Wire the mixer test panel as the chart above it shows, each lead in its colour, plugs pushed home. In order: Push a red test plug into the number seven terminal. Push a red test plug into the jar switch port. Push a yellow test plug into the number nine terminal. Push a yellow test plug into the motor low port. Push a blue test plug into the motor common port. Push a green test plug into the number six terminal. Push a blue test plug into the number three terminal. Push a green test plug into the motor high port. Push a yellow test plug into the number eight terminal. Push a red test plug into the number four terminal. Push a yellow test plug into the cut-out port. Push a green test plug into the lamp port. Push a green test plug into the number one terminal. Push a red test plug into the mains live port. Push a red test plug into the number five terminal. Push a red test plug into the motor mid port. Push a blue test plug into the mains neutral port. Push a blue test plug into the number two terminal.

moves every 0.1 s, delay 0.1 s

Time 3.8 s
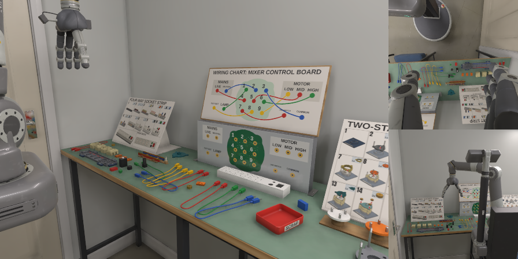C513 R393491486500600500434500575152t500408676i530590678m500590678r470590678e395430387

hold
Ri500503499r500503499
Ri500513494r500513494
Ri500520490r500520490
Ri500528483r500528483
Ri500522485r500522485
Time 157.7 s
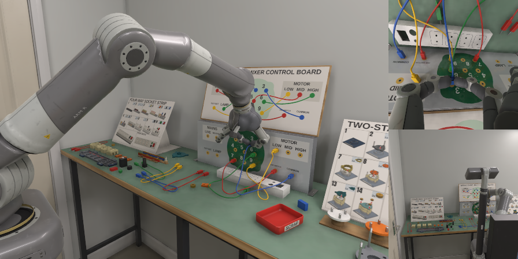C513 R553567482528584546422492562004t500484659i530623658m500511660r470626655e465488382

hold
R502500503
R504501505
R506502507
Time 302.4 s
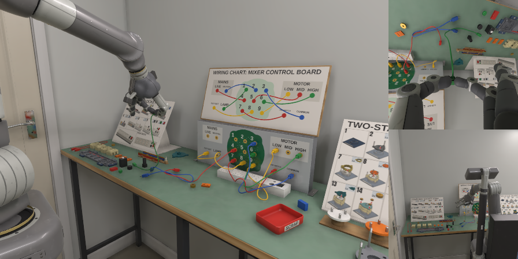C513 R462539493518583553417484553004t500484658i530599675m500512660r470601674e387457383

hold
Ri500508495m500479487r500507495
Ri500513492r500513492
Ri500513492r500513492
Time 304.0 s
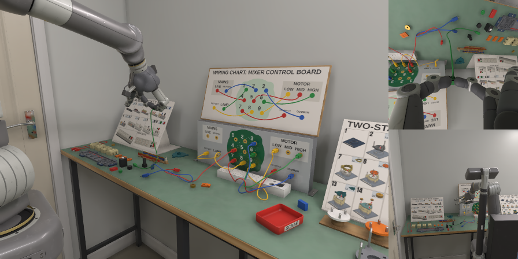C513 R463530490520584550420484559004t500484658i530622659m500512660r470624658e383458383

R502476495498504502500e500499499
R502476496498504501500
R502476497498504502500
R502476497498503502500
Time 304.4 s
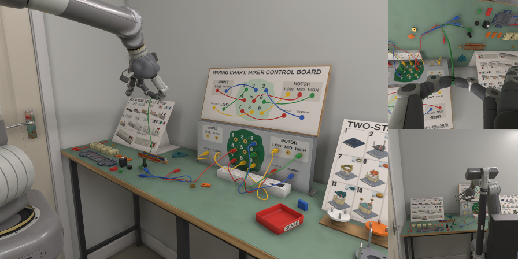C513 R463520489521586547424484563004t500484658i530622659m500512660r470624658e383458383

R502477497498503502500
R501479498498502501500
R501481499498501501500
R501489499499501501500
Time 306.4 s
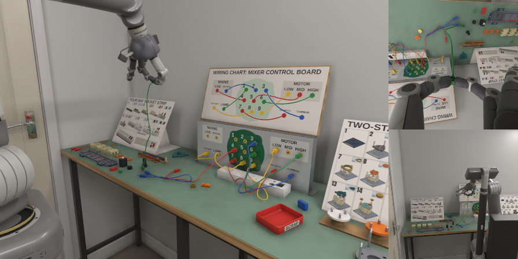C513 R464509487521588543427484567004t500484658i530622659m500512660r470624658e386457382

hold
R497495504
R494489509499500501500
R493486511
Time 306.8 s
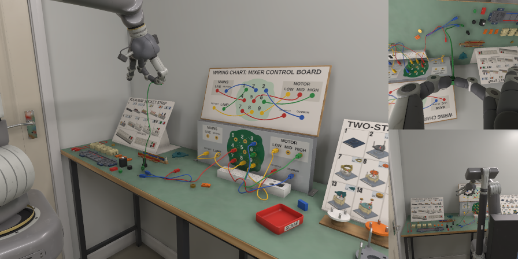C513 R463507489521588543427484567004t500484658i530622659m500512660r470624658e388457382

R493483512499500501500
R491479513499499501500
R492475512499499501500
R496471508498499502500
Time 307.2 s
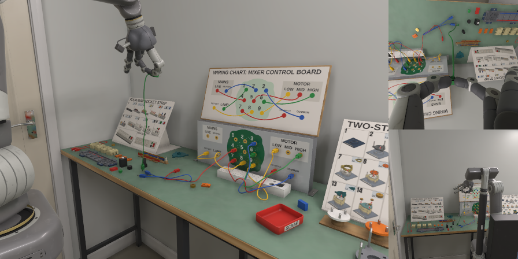C513 R459499494519589541427485567004t500484658i530622659m500512660r470624658e401457380

R502468502498500502500e547507500
R514474491499500502500
R524482479
R529489472
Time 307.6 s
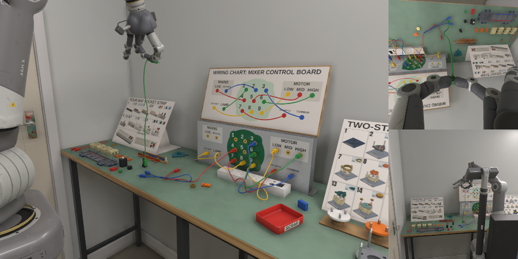C513 R464486491516590540427484567004t500484658i530622659m500512660r470624658e414459380

R531494471499500500500
R531498471
R531501471
R531501470
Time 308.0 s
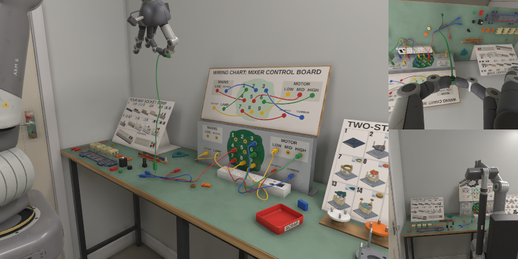C513 R476484480516591539427484567004t500484658i530622659m500512660r470624658e413458377

R533501470
R533502471501501500500e508501490
R532502471
R532501471500500499500
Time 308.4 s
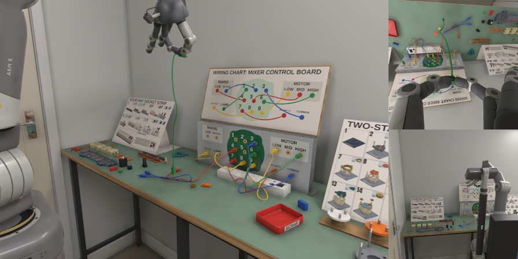C513 R491485467516590540428483567004t500484658i530622659m500512660r470624658e416459372

R533501473
R533502474
R532502474
R530502476500501499500
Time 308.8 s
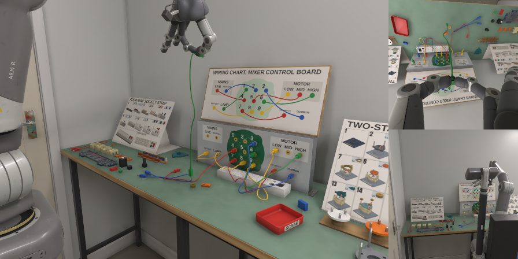C513 R508486453517590540427484567004t500484658i530622659m500512660r470624658e424461368

R527501479
R524503481
R522505483
R519505485501500499500
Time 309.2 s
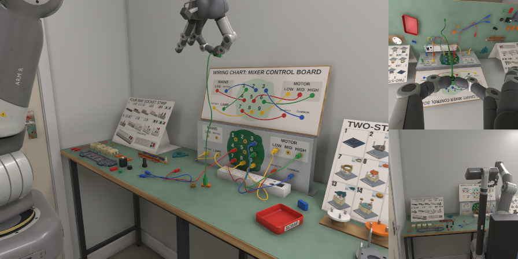C513 R518487445518590540427484567004t500484658i530622659m500512660r470624658e431464366

R516506488
R512508490
R509509494500501499500
R505509496e499500493
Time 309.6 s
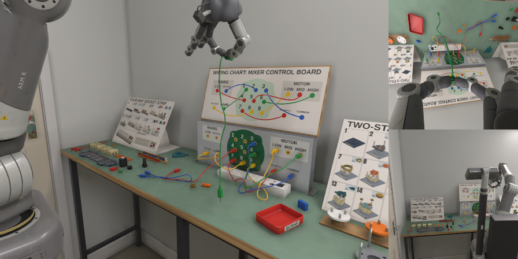C513 R525490440518589541427484567004t500484658i530622659m500512660r470624658e433465363

R501507498501500499500e499500494
R501504499
hold
hold
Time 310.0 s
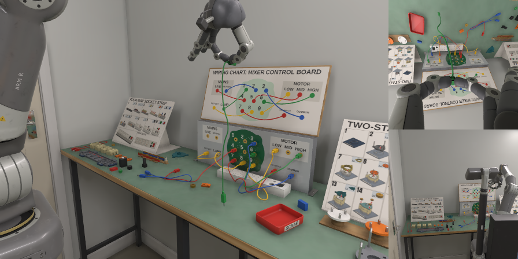C513 R526493439519589542427484567004t500484658i530622659m500512660r470624658e433465362

hold
hold
hold
hold
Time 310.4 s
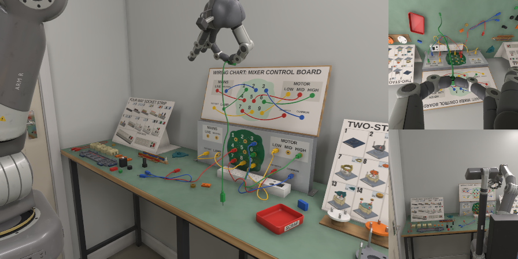C513 R525493440519589542427484567004t500484658i530622659m500512660r470624658e433465362

hold
hold
hold
hold
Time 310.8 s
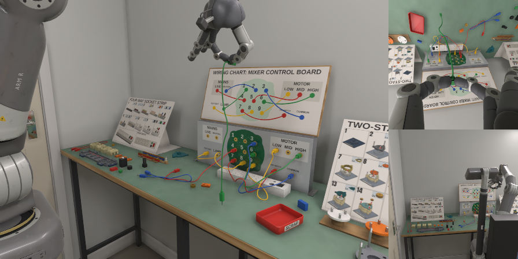C513 R525493440519589542427484567004t500484658i530622659m500512660r470624658e433465362

hold
hold
hold
hold
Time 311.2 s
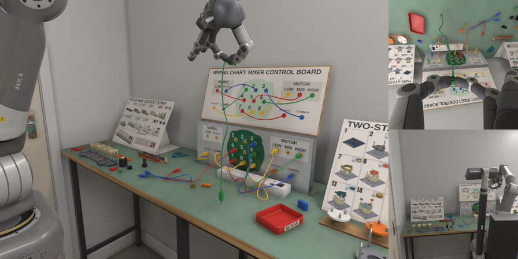C513 R525493439519589542427484567004t500484658i530622659m500512660r470624658e433465362

hold
hold
hold
hold
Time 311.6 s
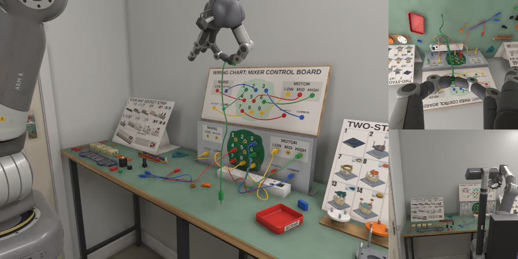C513 R525493439519589542427484567004t500484658i530622659m500512660r470624658e433465362

hold
hold
hold
hold
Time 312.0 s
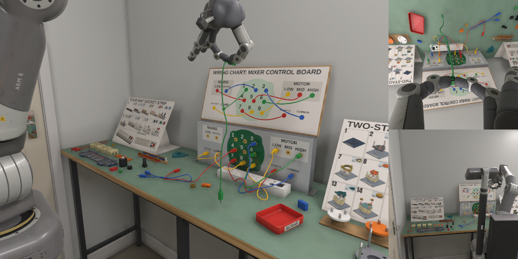C513 R525493440519589542427484567004t500484658i530622659m500512660r470624658e433465362

hold
hold
hold
hold
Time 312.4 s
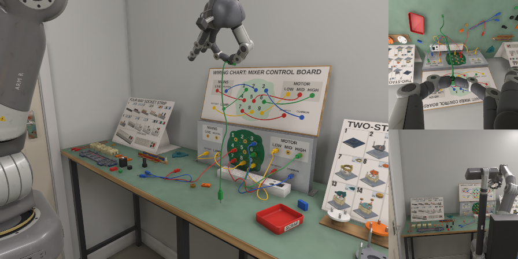C513 R525493439519589542427484567004t500484658i530622659m500512660r470624658e433465362

hold
hold
hold
hold
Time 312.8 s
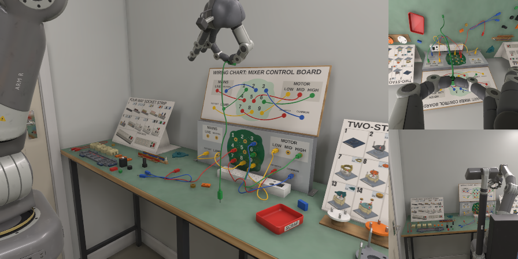C513 R525493439519589542427484567004t500484658i530622659m500512660r470624658e433465362

hold
hold
hold
hold
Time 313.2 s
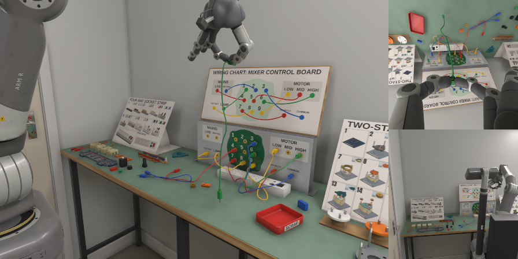C513 R525493439519589542427484567004t500484658i530622659m500512660r470624658e433465362

hold
hold
hold
R497510503
R493520506501500499500
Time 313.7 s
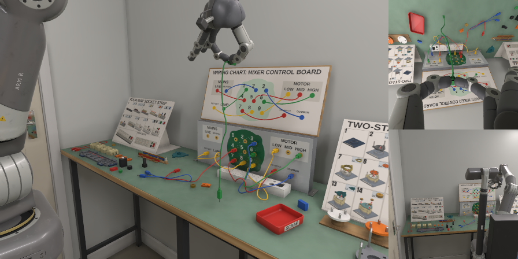C513 R525493440520589542427484567004t500484658i530622659m500512660r470624658e432465361

R486526507
R479528505502500498500
R477526504e458486512
R477522503501500499500e456487526
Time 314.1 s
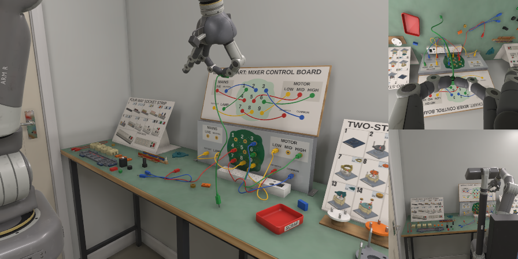C513 R518505442521587544427484567004t500484658i530622659m500512660r470624658e418460363

R478520505e455490539
R479521506501501500500
R479520508e463499542
R479522510501500499500e469501531
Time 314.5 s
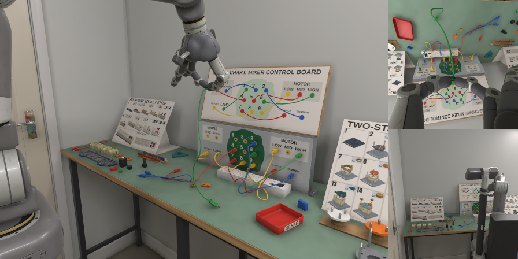C513 R509514445523586545428484567004t500484658i530622659m500512660r470624658e399457382

R477524512e472502518
R475525515501500499500e476502509
R476526517e481501502
R478527519500500499500e487500497
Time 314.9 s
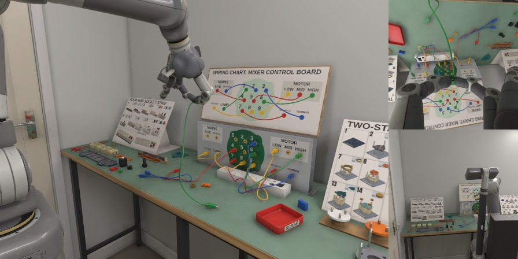C513 R498525451524585546427484567004t500484658i530622659m500512660r470624658e388458387

R481527520e492500494
R483526522501500499500e498499492
R485526524501500498500
R488527526500500498500
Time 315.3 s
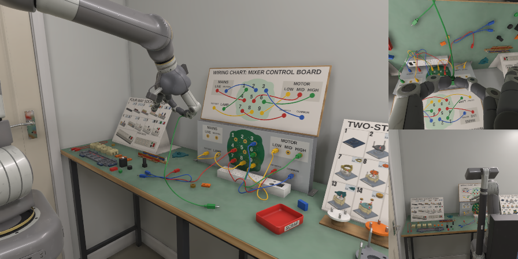C513 R490537460526585547427485567004t500484658i530622659m500512660r470624658e386457384

R492527528500500498500
R497525527500500498500
R500522524499500498500
R502519523
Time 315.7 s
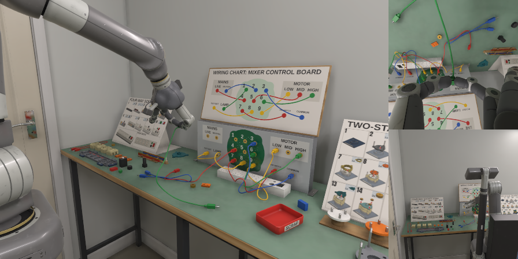C513 R487549472528584546427488567004t500484658i530622659m500512660r470624658e399457380

R506517523500500498500
R509517522501499498500
R510519524500499498500
R514521525500499498500e544513508
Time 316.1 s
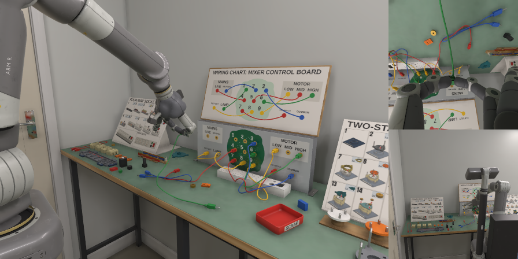C513 R490557482529584546426489567004t500484658i530622659m500512660r470624658e420460377

R518523526500499498500e543516513
R521523525500499498500
R518520523499499498500
R516515518
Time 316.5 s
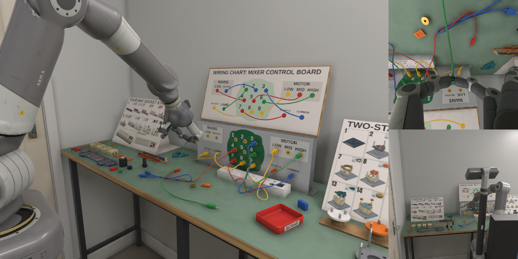C513 R497568494530584545425492565004t500484658i530622659m500512660r470624658e437467384

R512510511500500499500
R507504504
hold
hold
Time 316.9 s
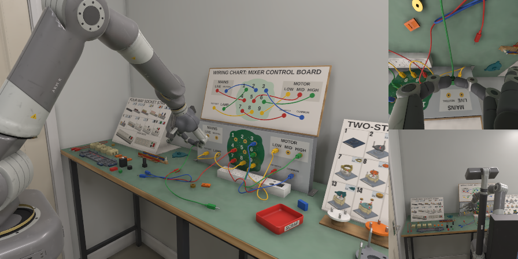C513 R501572498531584545424493565004t500484658i530622659m500512660r470624658e440469387

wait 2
R500499500
hold
R501499500
hold
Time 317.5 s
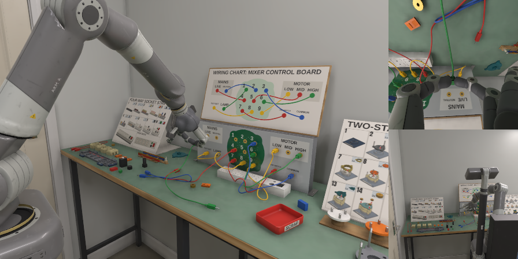C513 R501571498531584545424493565004t500484658i530622659m500512660r470624658e440469387

hold
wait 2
R507507504500499500500
R514514509
R520519513499498501500
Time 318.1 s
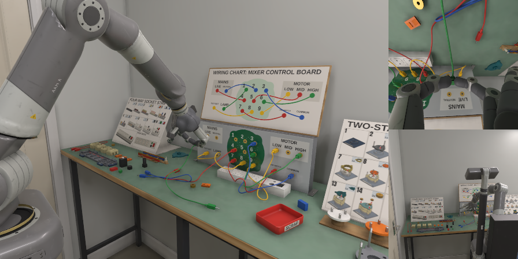C513 R503573499531584545424493565004t500484658i530622659m500512660r470624658e444472389

R521519515499498501500
R521519516500499501500
R520517518
R516512516
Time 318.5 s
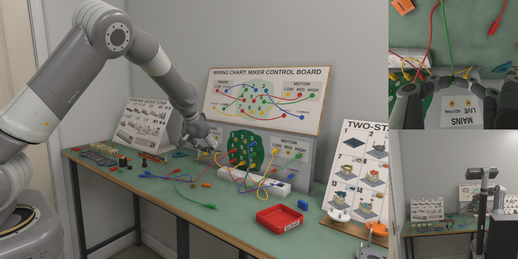C513 R512582506528585545423492563004t500484658i530622659m500512660r470624658e455481396

R512508513
R506503507
R502500502
hold
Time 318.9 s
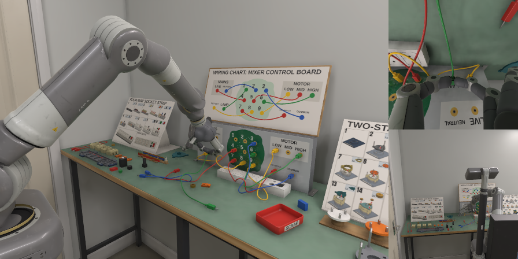C513 R517585511528585545423492563004t500484658i530622659m500512660r470624658e458485399

hold
hold
hold
R500505500
R500510500
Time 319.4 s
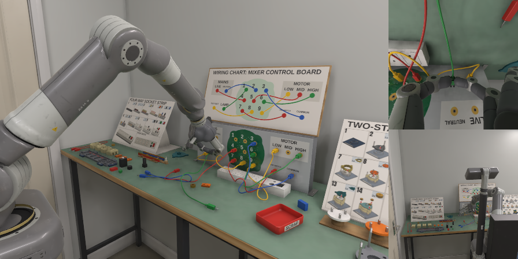C513 R516585511528585545423492563004t500484658i530622659m500512660r470624658e458485399

R500512500
R500510499
R500506500
R500502500
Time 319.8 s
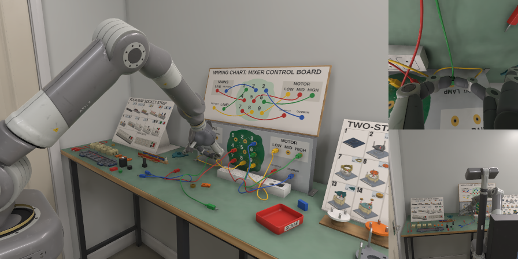C513 R517590511528585545423492563004t500484658i530622659m500512660r470624658e459486400

R500500499499500500500
R500499499
hold
hold
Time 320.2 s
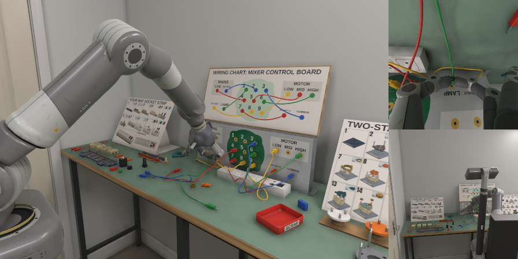C513 R516590511528585545423493563004t500484658i530622659m500512660r470624658e459486401

R500500500501500500500
R500500501
R501499502
R502500503
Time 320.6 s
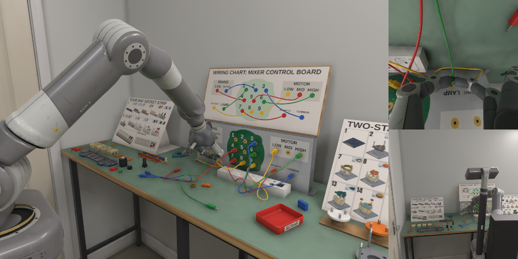C513 R517590511528585545423492563004t500484658i530622659m500512660r470624658e459487401

R503500503
R504500503
R503500503
R502500503
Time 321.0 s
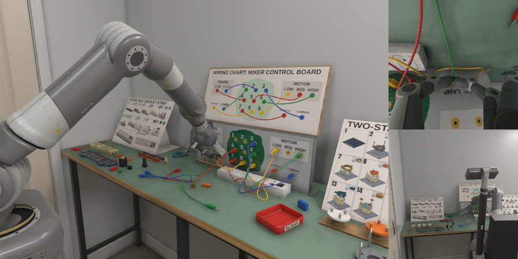C513 R518590512528585545423492563004t500484658i530622659m500512660r470624658e460488401

hold
hold
hold
R503500504
R506501507
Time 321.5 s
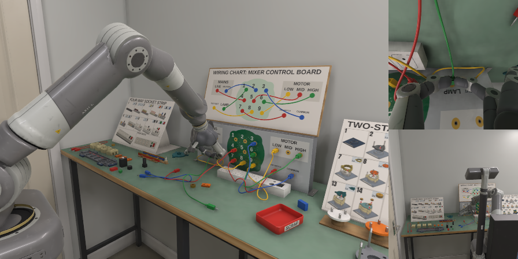C513 R519590513528585545423492563004t500484658i530622659m500512660r470624658e460489402

R507502508
R508501509
R506502507500500500500
Ri500505496r500502498
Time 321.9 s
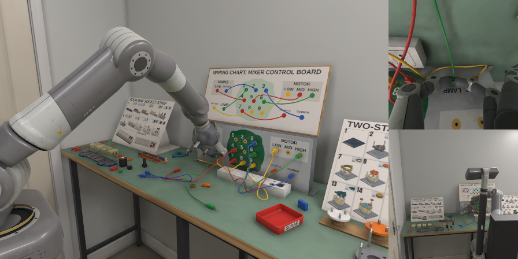C513 R520590515528585545423492563005t500485658i530622659m500512660r470624658e461491404

hold
R505501504i500504496r500502498
Rt500497500i500499500m500500498r500499500
R502500501t500493501i500499501m500508500r500499501
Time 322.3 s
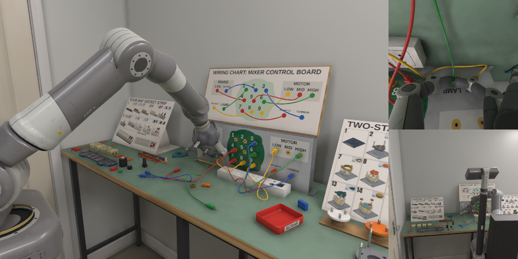C513 R520590515528585545423492563005t500485658i530626656m500512660r470626656e461491404

R500499499t500493501m500509500
R498499497m500508501
R497496496t500499500m500502500
R494491493m500499500
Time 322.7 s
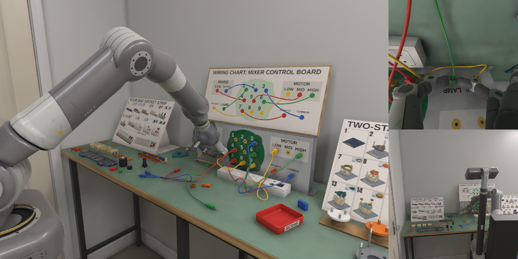C513 R520590515528585545423492563019t500478658i530625657m500520660r470625657e461489403

R490486488m500498500
R483481480
R477480472
R474480466
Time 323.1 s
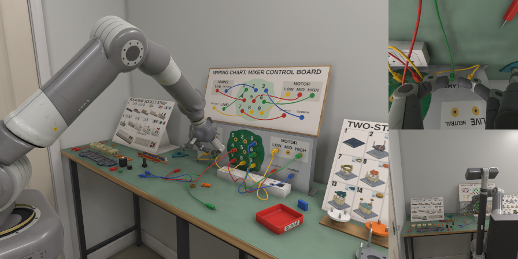C513 R514583508528584545423492563017t500479658i530625657m500519660r470625657e454480395

R475481463
R481483459
R486484456
R491484454
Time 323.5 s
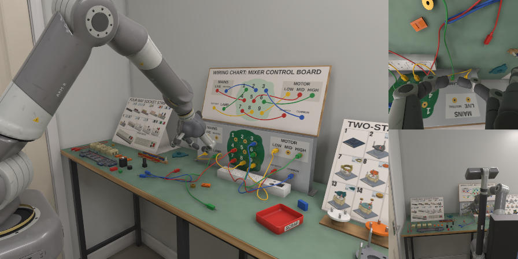C513 R505575490529584545423492563016t500479658i530625657m500519660r470625657e441469380

R495484454500502501500e468483473
R497485455500506501500e460482485
R498487458499511501500
R500491467500515501500
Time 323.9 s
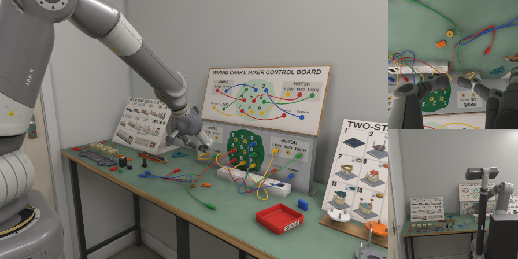C513 R502567468533584543429492570016t500479658i530625657m500519660r470625657e424461372

R501494476500517501500
R501496484499518501500
R500497488499518500500
R501498489500517500500
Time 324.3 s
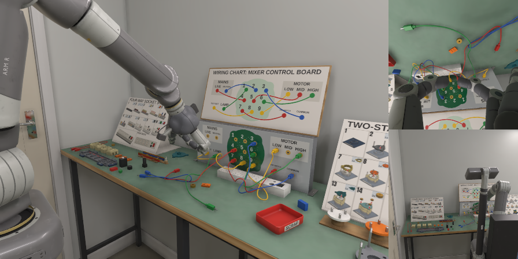C513 R503565460541584534448491585016t500479658i530625657m500519660r470625657e412458376

R502498489500517500500
R502498489500518500500
R501498490500518500500
R501498490500518499500
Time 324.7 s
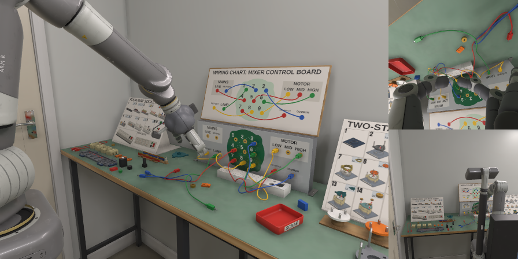C513 R504565455549584523472490596016t500479658i530625657m500519660r470624657e409458379

R502498490500518499500
R501498490500518500500
R502497489500518500500
R502498490499517500500
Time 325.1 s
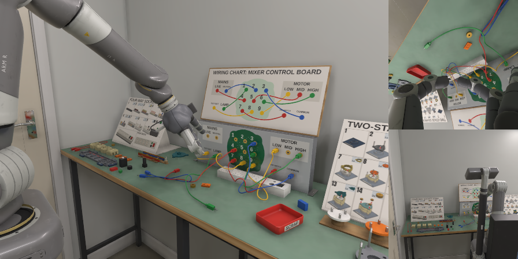C513 R505564450553584509500490599016t500479658i530625657m500519660r470625657e410458380

R501499490499517500500
R502498490500518499500
R502498490500518499500
R502498489500517500500
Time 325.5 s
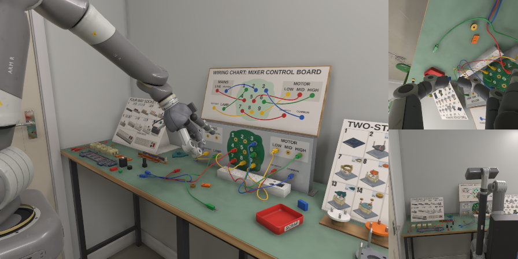C513 R505563445554584494527490596016t500479658i530625657m500519660r470625657e414459381

R502499489500517500500
R501499490499518500500
R502501490499518500500
R503510490500517500500
